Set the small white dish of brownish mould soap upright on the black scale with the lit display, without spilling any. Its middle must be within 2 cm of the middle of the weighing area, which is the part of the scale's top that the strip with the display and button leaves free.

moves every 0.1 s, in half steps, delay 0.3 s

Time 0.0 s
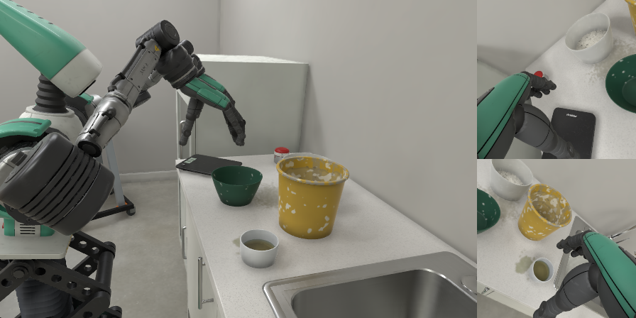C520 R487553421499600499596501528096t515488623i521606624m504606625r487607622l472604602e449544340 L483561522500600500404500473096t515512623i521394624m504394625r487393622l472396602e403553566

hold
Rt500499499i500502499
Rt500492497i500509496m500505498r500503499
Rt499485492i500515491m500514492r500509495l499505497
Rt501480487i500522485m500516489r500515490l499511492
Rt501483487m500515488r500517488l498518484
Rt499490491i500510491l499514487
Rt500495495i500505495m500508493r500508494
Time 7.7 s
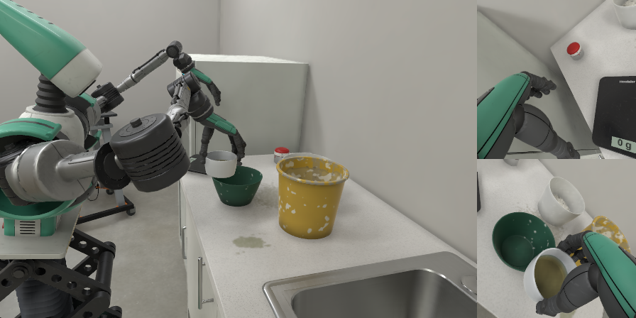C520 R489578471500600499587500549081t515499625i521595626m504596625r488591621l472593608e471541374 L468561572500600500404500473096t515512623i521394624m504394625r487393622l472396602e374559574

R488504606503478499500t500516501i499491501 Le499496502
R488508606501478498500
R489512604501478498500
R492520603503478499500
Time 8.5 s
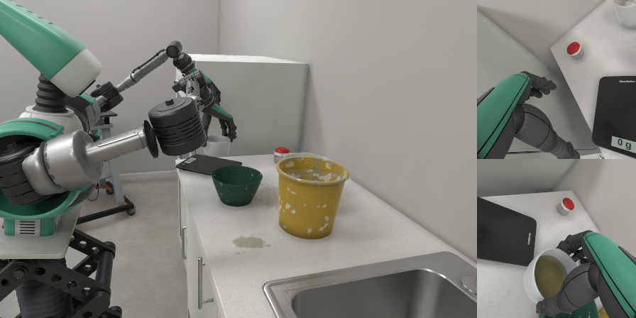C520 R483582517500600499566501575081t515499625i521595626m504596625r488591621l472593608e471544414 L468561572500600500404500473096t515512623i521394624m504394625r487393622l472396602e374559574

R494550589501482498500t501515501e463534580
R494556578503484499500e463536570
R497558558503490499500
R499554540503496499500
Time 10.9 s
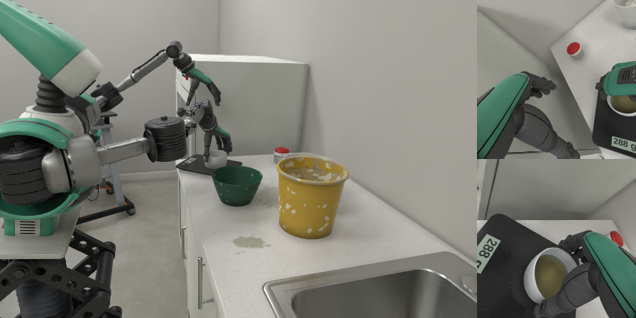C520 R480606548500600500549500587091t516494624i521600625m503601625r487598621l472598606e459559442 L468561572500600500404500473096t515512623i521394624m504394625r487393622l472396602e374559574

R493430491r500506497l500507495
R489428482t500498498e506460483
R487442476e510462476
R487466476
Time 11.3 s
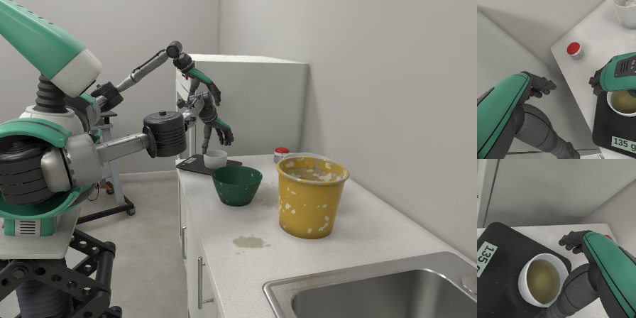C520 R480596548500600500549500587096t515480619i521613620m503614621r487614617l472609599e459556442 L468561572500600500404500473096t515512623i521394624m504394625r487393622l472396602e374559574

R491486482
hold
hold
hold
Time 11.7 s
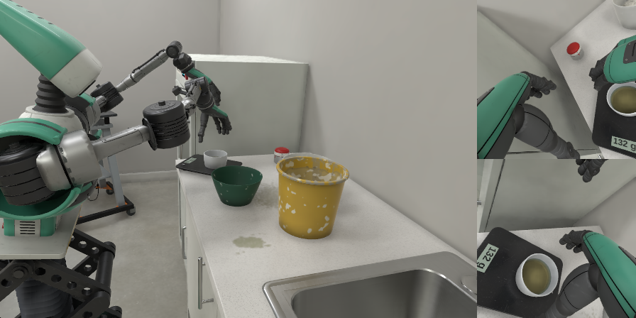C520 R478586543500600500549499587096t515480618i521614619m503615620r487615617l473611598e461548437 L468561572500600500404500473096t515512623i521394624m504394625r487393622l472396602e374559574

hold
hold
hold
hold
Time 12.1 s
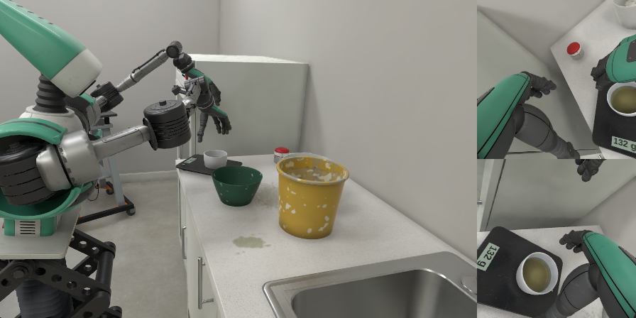C520 R477586543500600500549500587096t515480618i521614619m503615620r487615617l473611598e461548437 L468561572500600500404500473096t515512623i521394624m504394625r487393622l472396602e374559574

hold
hold
hold
hold
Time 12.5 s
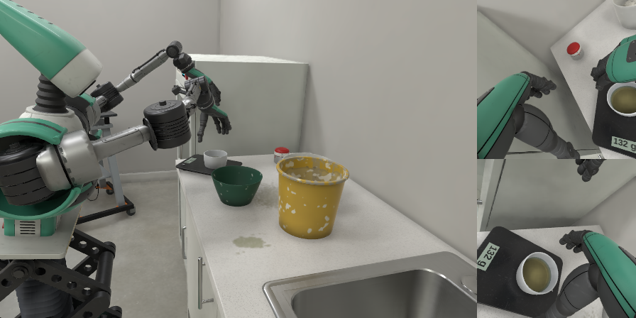C520 R477586543500600500549500587096t515480618i521614619m503615620r487615617l472611598e461548437 L468561572500600500404500473096t515512623i521394624m504394625r487393622l472396602e374559574

hold
hold
hold
hold
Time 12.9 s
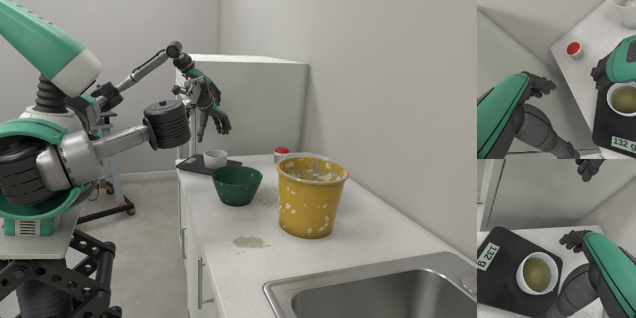C520 R477586543500600500549500587096t515480618i521614619m503615620r487615617l472611598e461548437 L468561572500600500404500473096t515512623i521394624m504394625r487393622l472396602e374559574

hold
hold
hold
hold
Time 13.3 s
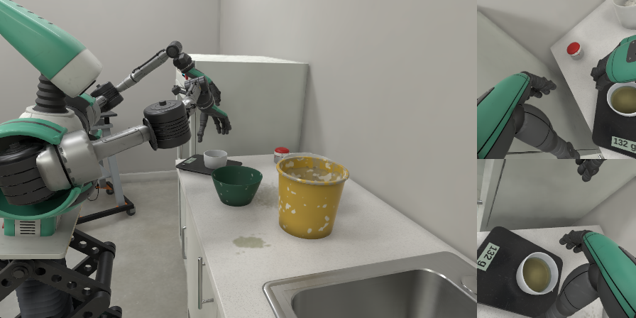C520 R477586543500600500549500587096t515480618i521614619m503615620r487615617l472611598e461548437 L468561572500600500404500473096t515512623i521394624m504394625r487393622l472396602e374559574

done
